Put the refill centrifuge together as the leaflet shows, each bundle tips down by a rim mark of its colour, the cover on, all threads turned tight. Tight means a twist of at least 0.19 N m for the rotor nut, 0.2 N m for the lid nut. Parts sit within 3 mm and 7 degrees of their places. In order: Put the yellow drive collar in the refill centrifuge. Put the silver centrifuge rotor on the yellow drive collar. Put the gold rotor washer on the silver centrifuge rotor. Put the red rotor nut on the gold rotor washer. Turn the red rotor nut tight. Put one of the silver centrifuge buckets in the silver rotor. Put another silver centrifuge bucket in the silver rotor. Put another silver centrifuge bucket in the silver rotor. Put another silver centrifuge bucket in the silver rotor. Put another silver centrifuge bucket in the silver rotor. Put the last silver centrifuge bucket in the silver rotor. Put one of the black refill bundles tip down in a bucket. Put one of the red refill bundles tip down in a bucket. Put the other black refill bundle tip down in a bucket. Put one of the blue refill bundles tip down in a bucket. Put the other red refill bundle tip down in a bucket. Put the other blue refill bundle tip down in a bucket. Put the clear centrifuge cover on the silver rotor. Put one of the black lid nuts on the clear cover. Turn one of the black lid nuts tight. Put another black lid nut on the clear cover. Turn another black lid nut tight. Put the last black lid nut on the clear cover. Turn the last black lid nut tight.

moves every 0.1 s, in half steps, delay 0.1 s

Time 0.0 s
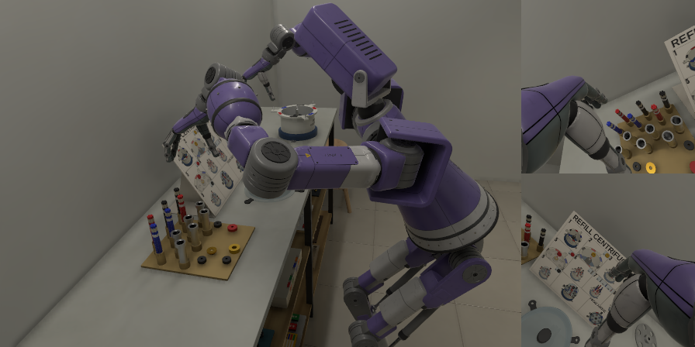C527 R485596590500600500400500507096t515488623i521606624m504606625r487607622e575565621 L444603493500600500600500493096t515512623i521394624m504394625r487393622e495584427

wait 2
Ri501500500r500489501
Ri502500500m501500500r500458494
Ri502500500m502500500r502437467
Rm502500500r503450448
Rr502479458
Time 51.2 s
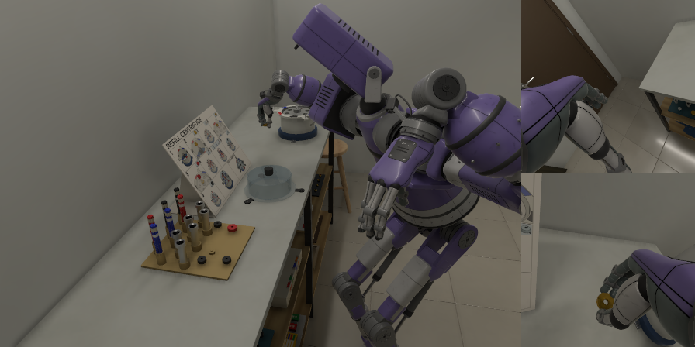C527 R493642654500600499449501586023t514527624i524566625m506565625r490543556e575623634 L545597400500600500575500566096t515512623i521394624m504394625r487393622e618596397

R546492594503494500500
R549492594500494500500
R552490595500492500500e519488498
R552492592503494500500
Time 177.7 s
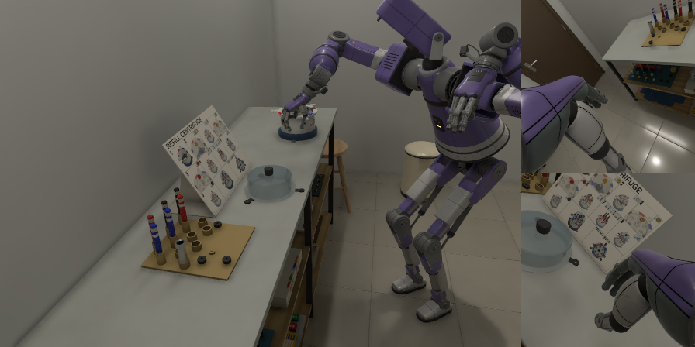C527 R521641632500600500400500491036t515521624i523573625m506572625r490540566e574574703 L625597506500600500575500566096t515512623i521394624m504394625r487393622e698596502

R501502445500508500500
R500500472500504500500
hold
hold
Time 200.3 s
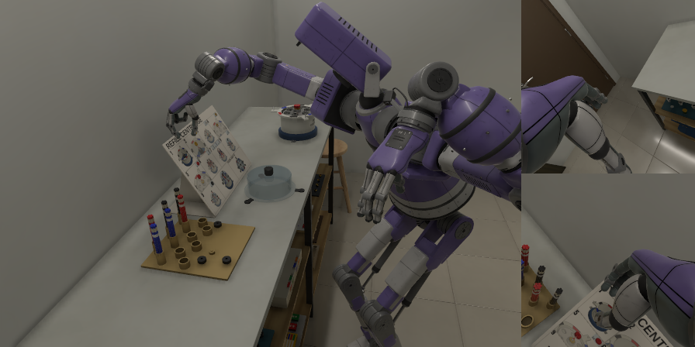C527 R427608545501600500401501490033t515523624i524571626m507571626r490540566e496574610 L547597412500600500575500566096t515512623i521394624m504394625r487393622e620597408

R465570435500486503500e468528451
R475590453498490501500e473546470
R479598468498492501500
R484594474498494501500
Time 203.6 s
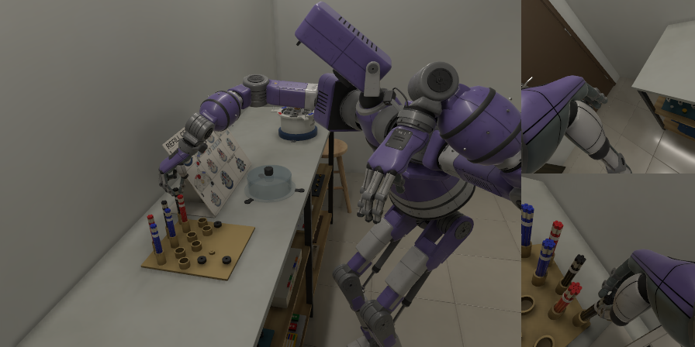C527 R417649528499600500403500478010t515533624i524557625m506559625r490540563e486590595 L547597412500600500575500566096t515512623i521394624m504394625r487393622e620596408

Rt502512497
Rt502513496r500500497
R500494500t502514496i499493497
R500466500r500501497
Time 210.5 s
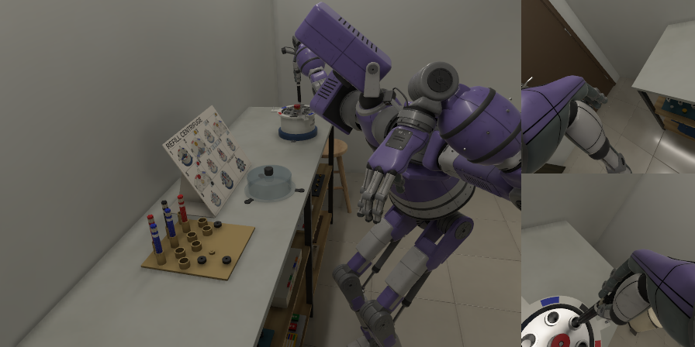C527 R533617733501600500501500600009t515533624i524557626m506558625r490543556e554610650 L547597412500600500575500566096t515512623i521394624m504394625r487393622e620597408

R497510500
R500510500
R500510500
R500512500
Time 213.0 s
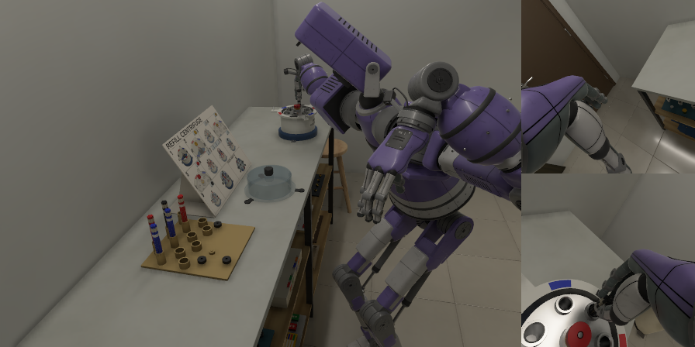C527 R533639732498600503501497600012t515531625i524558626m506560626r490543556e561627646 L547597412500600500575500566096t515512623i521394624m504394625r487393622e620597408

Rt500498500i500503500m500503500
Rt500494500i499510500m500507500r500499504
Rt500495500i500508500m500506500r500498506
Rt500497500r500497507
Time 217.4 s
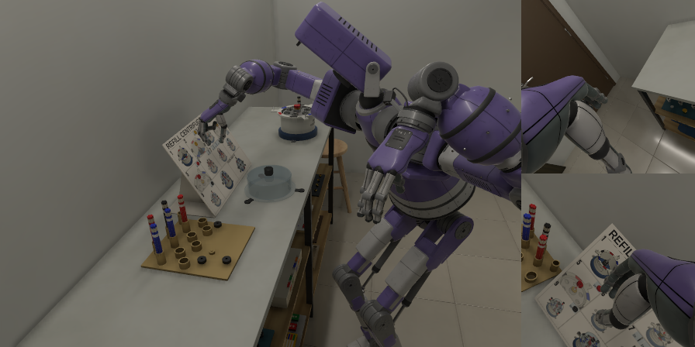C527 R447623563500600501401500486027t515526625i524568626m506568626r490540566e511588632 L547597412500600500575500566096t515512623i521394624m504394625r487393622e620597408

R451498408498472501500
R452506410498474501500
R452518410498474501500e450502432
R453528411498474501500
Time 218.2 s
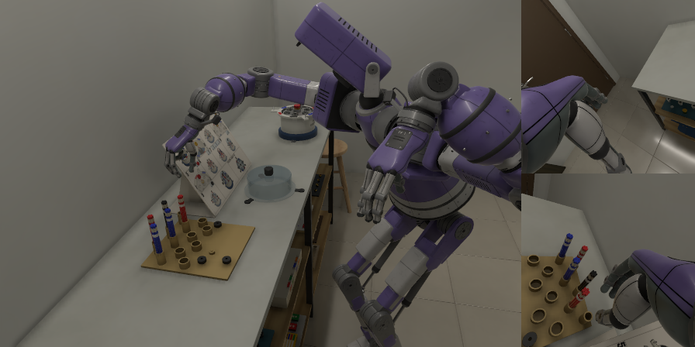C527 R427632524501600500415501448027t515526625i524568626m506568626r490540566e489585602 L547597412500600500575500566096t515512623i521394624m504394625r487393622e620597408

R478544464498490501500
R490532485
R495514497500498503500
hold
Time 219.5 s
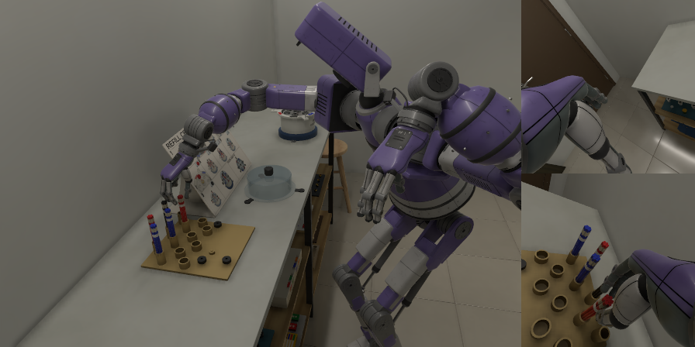C527 R423649516500600499419500442027t515526625i524568626m506568626r490540566e485594593 L547597412500600500575500566096t515512623i521394624m504394625r487393622e620596408

hold
Rt500506500i500493500m500494500
hold
Rt500506500i500492500m500494500
Rt500505500i500492500m500494500
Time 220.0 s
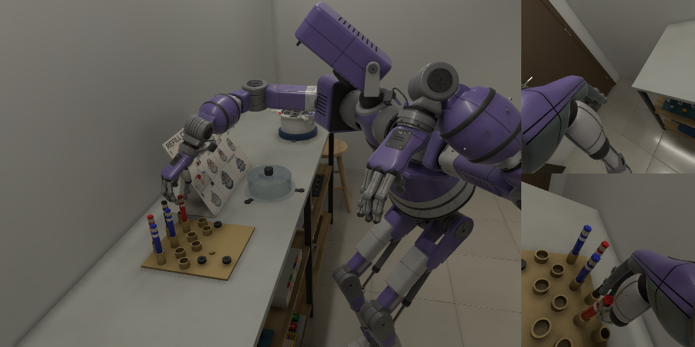C527 R423649516500600499419500442016t515531625i524562626m506562626r490540566e485594593 L547597412500600500575500566096t515512623i521394624m504394625r487393622e620596408

Rt500505500i500492499m500494500
Rt500500499i499498499m500494500
Rt501506498i499495498m500498498
Rt502514496i498493498m500496497r500500498
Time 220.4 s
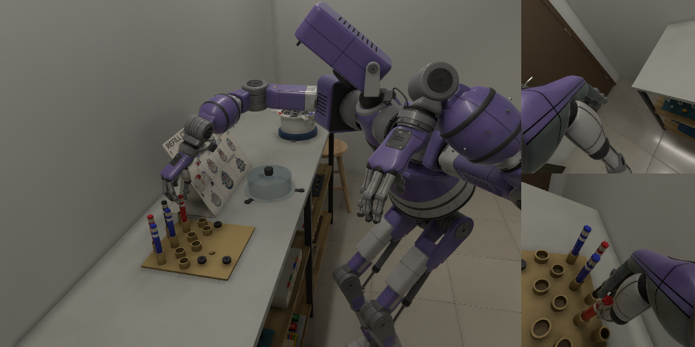C527 R423649516500600499419500442012t515530625i524557626m506557626r490540566e485594593 L547597412500600500575500566096t515512623i521394624m504394625r487393622e620596408

Rt502517495i499492497r500500497
Rt502515496m500495498r500500497
Ri498492497r500500497
Rr500500497
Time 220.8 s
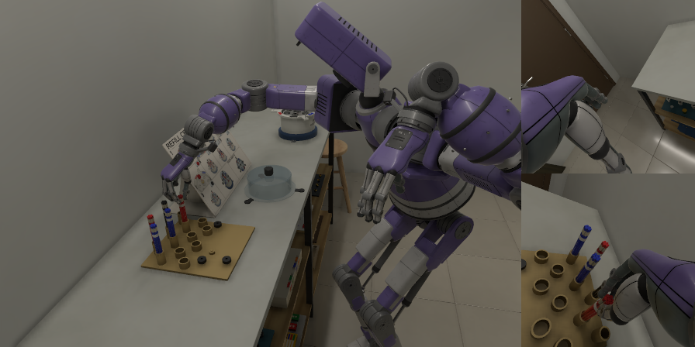C527 R423649516500600499419500442009t515533624i525557626m506558625r490540563e485594593 L547597412500600500575500566096t515512623i521394624m504394625r487393622e620596408

Rt502515495m499494497r500500497
Ri498491497r500500497
Rr500501497
R500482500i498490497m500493497r500501497
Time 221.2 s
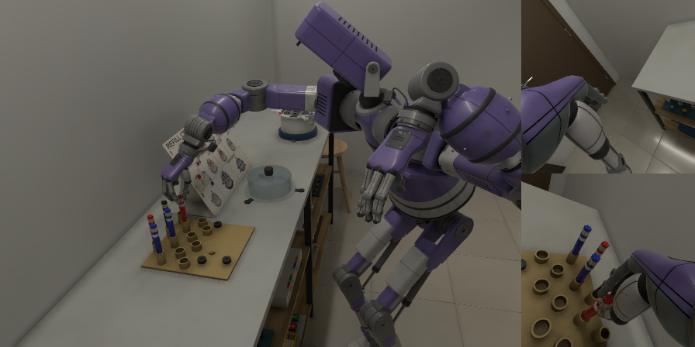C527 R423649516500600499419500442009t515533624i524557626m506558625r490540559e485594593 L547597412500600500575500566096t515512623i521394624m504394625r487393622e620596408

R500450500t502515495
R501418502t502516495r500501499
R503400503r500501499
R510402518502504499500r500501499e510458510
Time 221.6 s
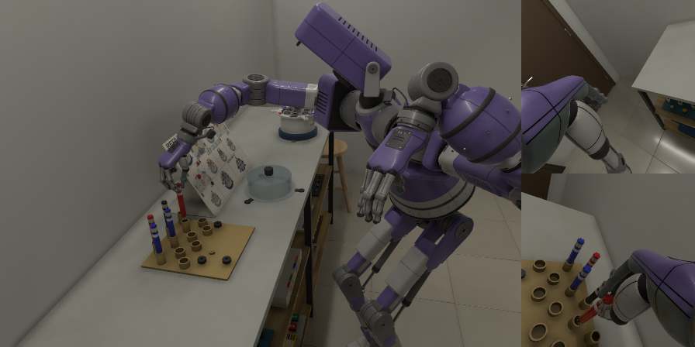C527 R423636516500600499419499442009t515533624i525557626m506558625r490542557e485589593 L547597412500600500575500566096t515512623i521394624m504394625r487393622e620596408

R522408539502510499500e519464533
R534424560500514500500t502518494i497490496m500492496r500501500e528468557
R544436575500514500500e534478570
R550448586500516500500
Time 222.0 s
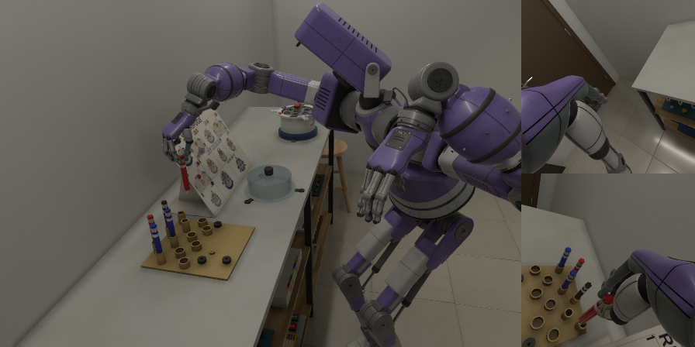C527 R429617526499600499414499448009t515533624i524557626m506558625r490543556e489581600 L547597412500600500575500566096t515512623i521394624m504394625r487393622e620597408

R551466588502518499500
R551480590502520499500
R554490595500520497500
R554498595500520497500
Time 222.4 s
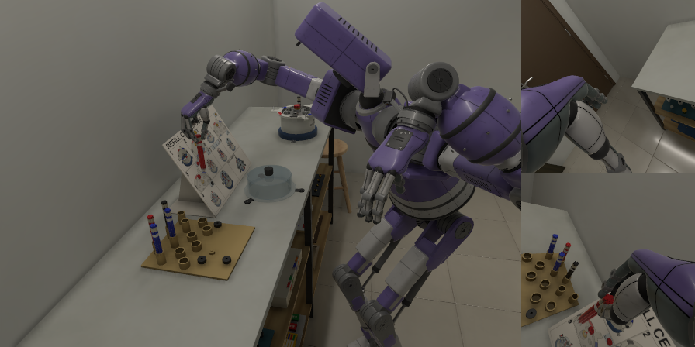C527 R440610546499600499408499461009t515533624i524557626m506558625r490543556e499579617 L547597412500600500575500566096t515512623i521394624m504394625r487393622e620597408

R554502598502520499500
R554504598502520499500
R556504597500520497500
R554504595500520497500
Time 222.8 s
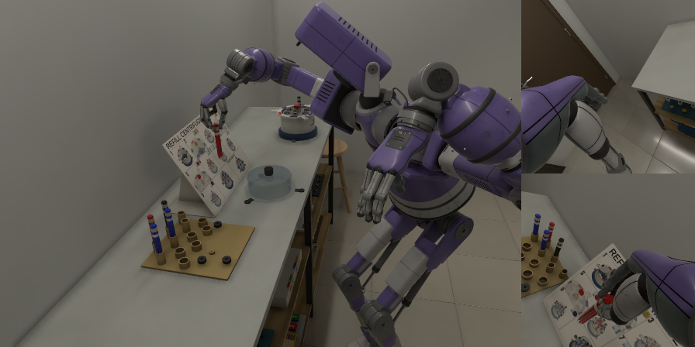C527 R452610567499600499403499475009t515533624i524557626m506558625r490543556e513584633 L547597412500600500575500566096t515512623i521394624m504394625r487393622e620597408

R553502593502520499500
R554502595502520499500
R553502596502520499500
R554502598502520499500
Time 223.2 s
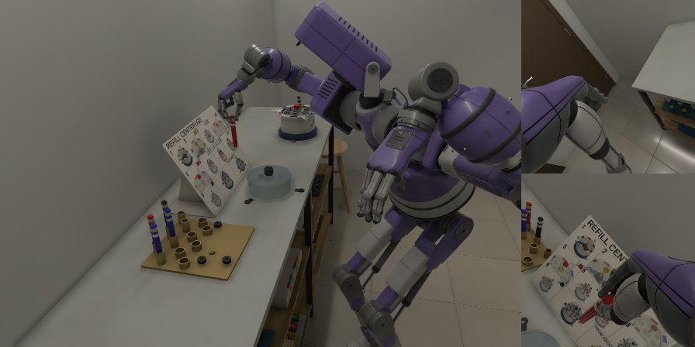C527 R464610588499600499400499490009t515533624i524557626m506558625r490543556e528594644 L547597412500600500575500566096t515512623i521394624m504394625r487393622e620597408

R556502597502520499500e566550521
R554502598500520497500e571548517
R553502596500520497500e564542509
R554502595502520499500
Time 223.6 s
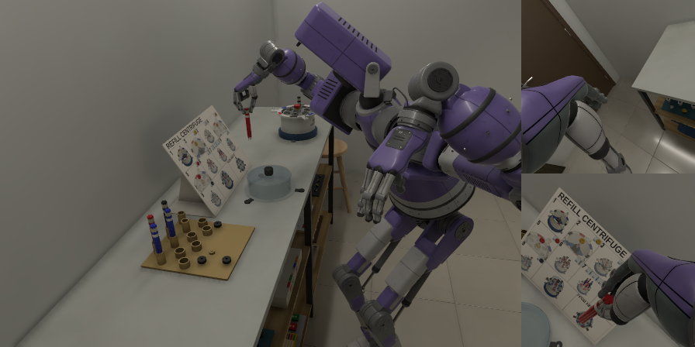C527 R476610609499600499400499505009t515533624i524557626m506558625r490543556e543606649 L547597412500600500575500566096t515512623i521394624m504394625r487393622e620597408

R554502595502520499500
R553502596502520499500e564526499
R553502596502520499500e577506499
R554502595502520499500e586494497
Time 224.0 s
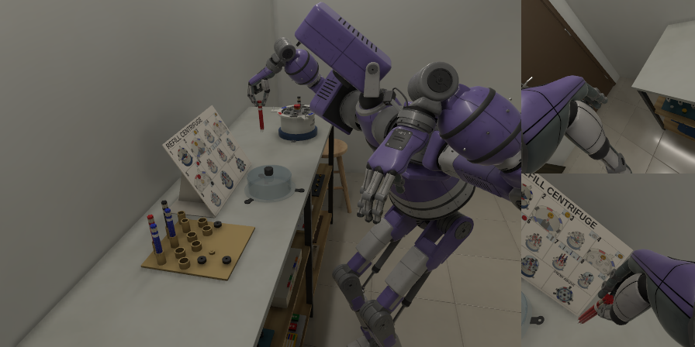C527 R488611630499600499402500521009t515533624i524557626m506558625r490543556e558615649 L547597412500600500575500566096t515512623i521394624m504394625r487393622e620597408

R554500595502520499500e589484495
R556500597502520499500e588476490
R553500593502520499500e572486487
R554500595503520500500
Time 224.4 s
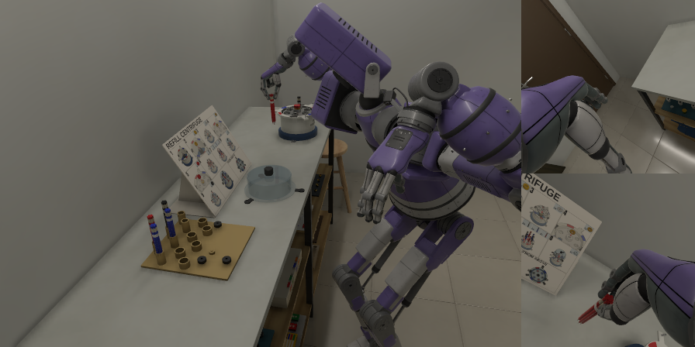C527 R501611651500600500406500535009t515533624i524557626m506558625r490543556e577613648 L547597412500600500575500566096t515512623i521394624m504394625r487393622e620597408

R553500593501520502500
R554502595500520500500
R556502597502520499500
R556502597502520499500
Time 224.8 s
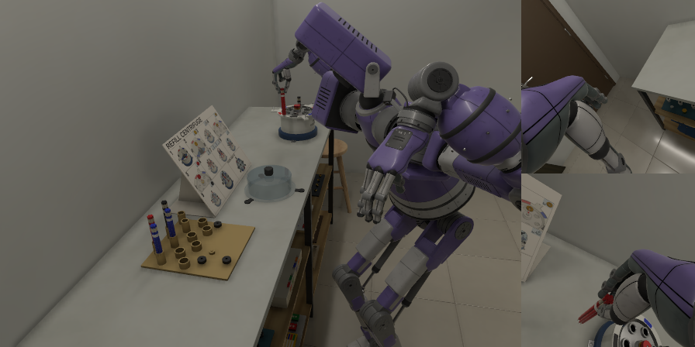C527 R512611672500600499413500549009t515533624i524557626m506558625r490543556e586613645 L547597412500600500575500566096t515512623i521394624m504394625r487393622e620597408

R553502596502520499500
R553500593502520499500
R553500593501520502500
R552500595501520502500
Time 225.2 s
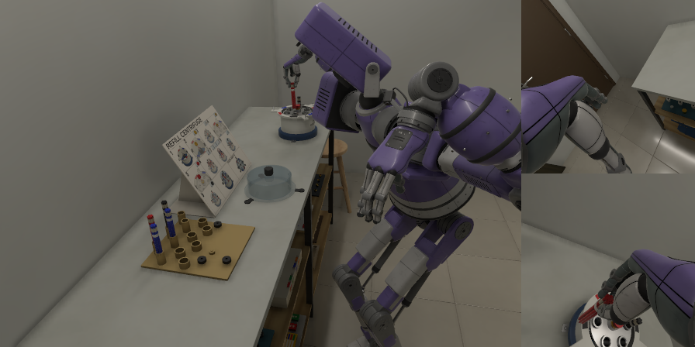C527 R525611693500600499421500561009t515533624i524557626m506558625r490543556e588611644 L547597412500600500575500566096t515512623i521394624m504394625r487393622e620597408

R553502596502522499500
R551502590502520499500
R549506589503518500500e478478511
R538514572504516499500
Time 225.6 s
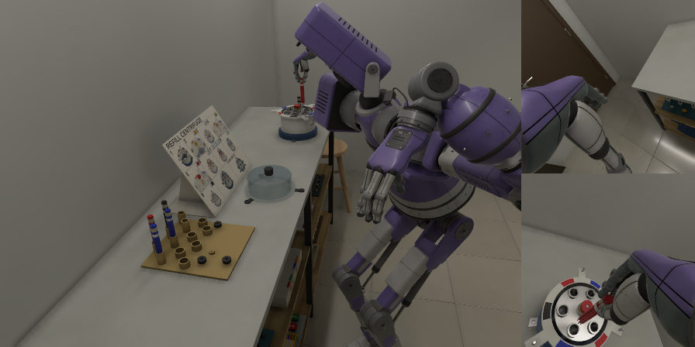C527 R537612714500600499431501572009t515533624i524557626m506558625r490543556e587606646 L547597412500600500575500566096t515512623i521394624m504394625r487393622e620597408

R524526548502510499500
R510524525502506499500
hold
hold
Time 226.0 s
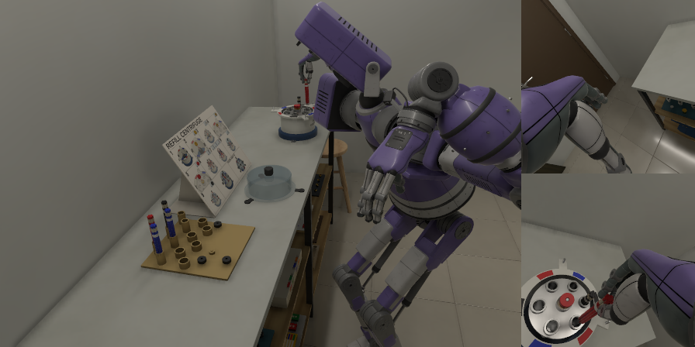C527 R542616723500600500436500577009t515533624i524557626m506558625r490543556e583604647 L547597412500600500575500566096t515512623i521394624m504394625r487393622e620596408

R499500498
hold
R498502501
R497506500
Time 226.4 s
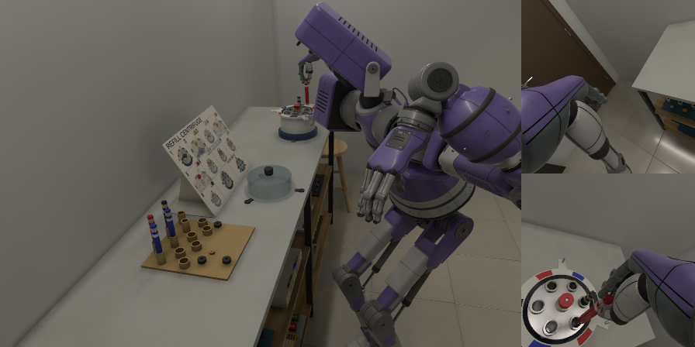C527 R542617723500600500436500577009t515533624i524557626m506558625r490543556e584605647 L547597412500600500575500566096t515512623i521394624m504394625r487393622e620596408

R494510499
R497510500
R500510500
R500512500
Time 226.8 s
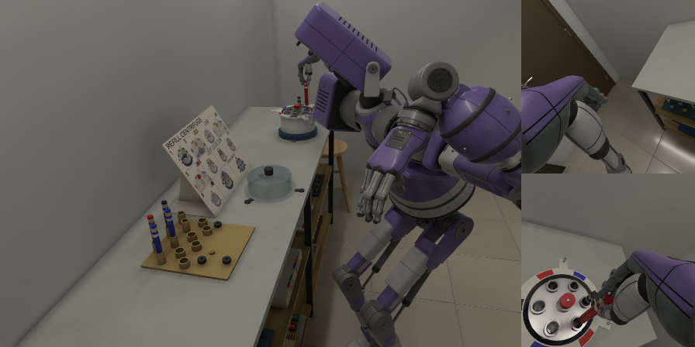C527 R541619723500600500436500577009t515533624i524557626m506558625r490543556e584606647 L547597412500600500575500566096t515512623i521394624m504394625r487393622e620596408

R500512500
R500512500
R500510500
R500510500
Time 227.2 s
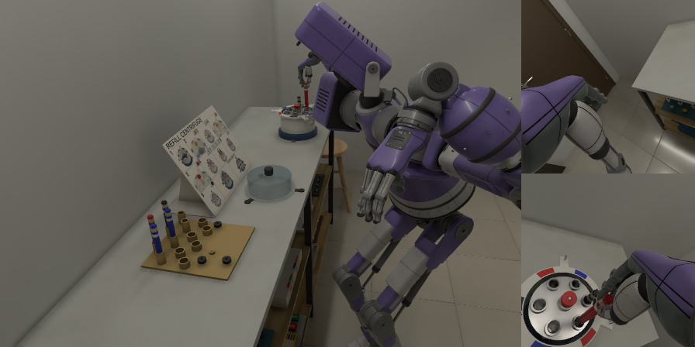C527 R541621723500600500436500577009t515533624i524557626m506558625r490543556e584608646 L547597412500600500575500566096t515512623i521394624m504394625r487393622e620596408

R500510500
hold
Rt503518494
hold
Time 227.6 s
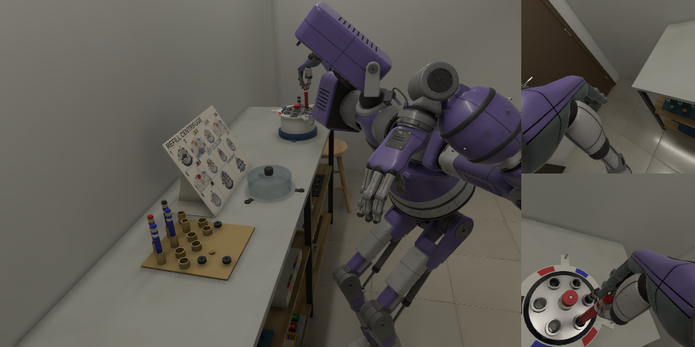C527 R541623723500600500436500577009t515533624i524557626m506558625r490543556e584609646 L547597412500600500575500566096t515512623i521394624m504394625r487393622e620596408

hold
R506522498503500503500
R510544497504500505500
R506554498
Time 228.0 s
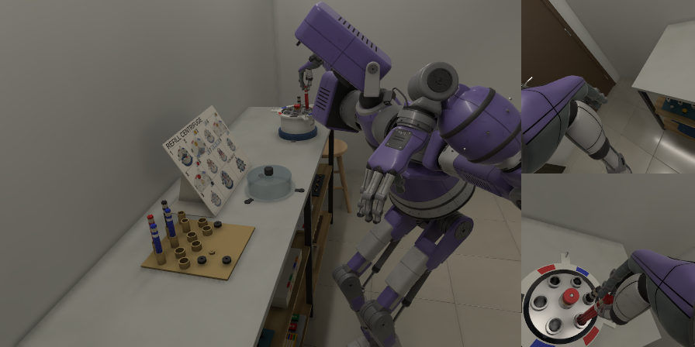C527 R542626723499600501437498577009t515533624i524557626m506558625r490543556e586611646 L547597412500600500575500566096t515512623i521394624m504394625r487393622e620596408

R502556499
R502552499
R499542498
R500526500
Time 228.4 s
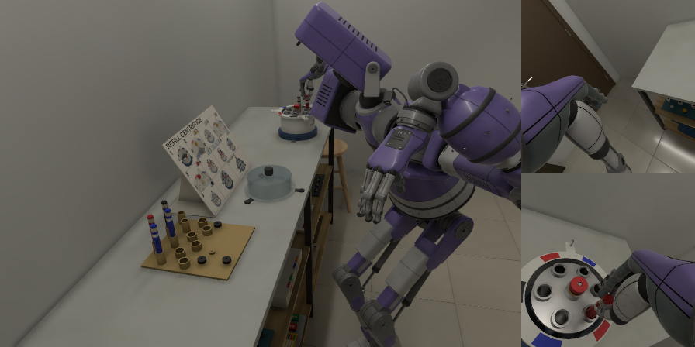C527 R542638722498600502436497577009t515533624i524557626m506558625r490543556e588619643 L547597412500600500575500566096t515512623i521394624m504394625r487393622e620596408

hold
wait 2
Rt501509497i499495498m500496498
Rt500501500i500499500m500499500
Rt500499500i500501500m500501500
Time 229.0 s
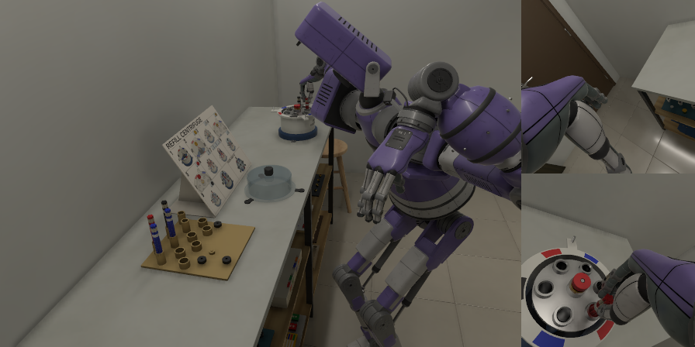C527 R542640722498600502436497577009t515533624i524557626m507558625r490543556e588620642 L547597412500600500575500566096t515512623i521394624m504394625r487393622e620596408

Rt500499500i500502500m500502500
Rt500498500i499502500m500502500
Rt500498500i499503500m500503500
Rt500493500i499510500m500507500r500498504
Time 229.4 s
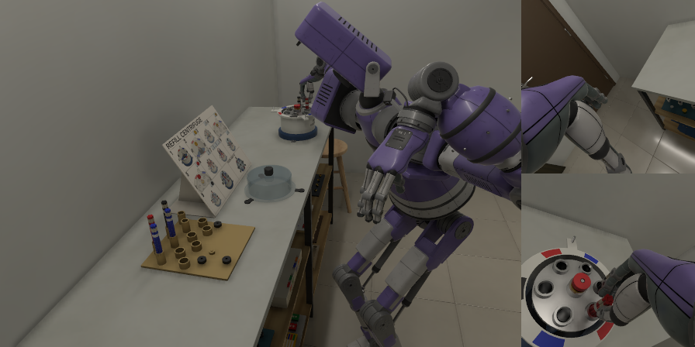C527 R542640722498600502436497577015t515530625i524560626m507561625r490543556e588620642 L547597412500600500575500566096t515512623i521394624m504394625r487393622e620596408

Rt500495500i500508499r500499505
Rt500498500i500505499r500499505
Rr500499505
Rr500499504
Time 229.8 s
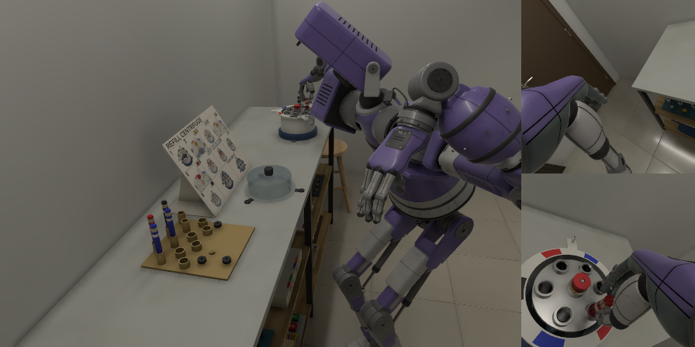C527 R542640722498600502436497577026t515526625i524568625m507567625r490542561e588620642 L547597412500600500575500566096t515512623i521394624m504394625r487393622e620596408

Rr500499504
R500486500
R500460500
R500446500
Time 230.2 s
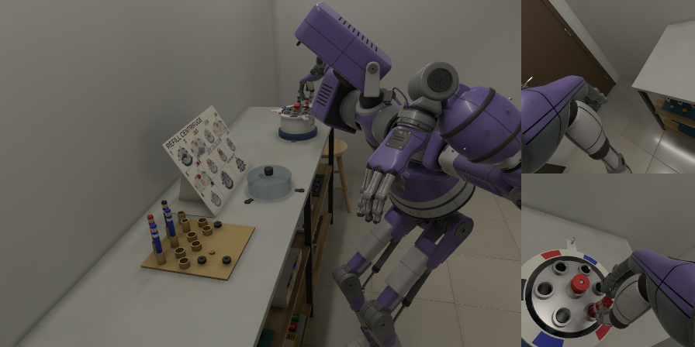C527 R542637722498600502436497577026t515526625i524568625m507567625r490540566e588620643 L547597412500600500575500566096t515512623i521394624m504394625r487393622e620596408

R502452499
R500464500
hold
R500496500
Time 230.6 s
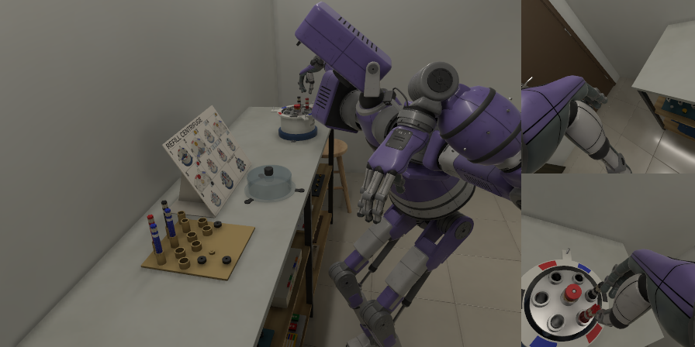C527 R542628722498600502436497577026t515526625i524568625m507567625r490540566e587614644 L547597412500600500575500566096t515512623i521394624m504394625r487393622e620596408

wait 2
B501501500
B504507500
B509516500
B514523500
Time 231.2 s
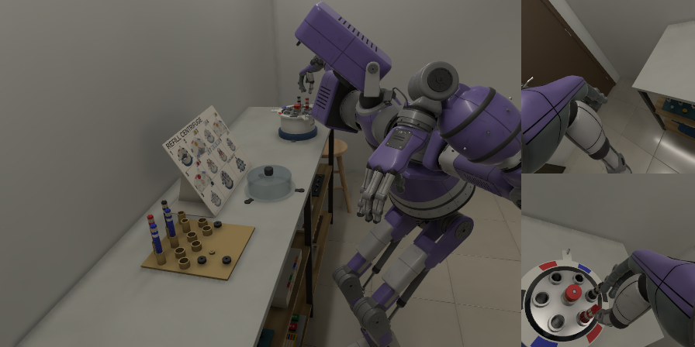C527 R542628722498600502436498577026t515526625i524568625m507567625r490540566e587614643 L547597411500600500575500566096t515512623i521394624m504394625r487393622e620596407

R498496494501500502500 B518528500
B519530500
B519530500
B517527500
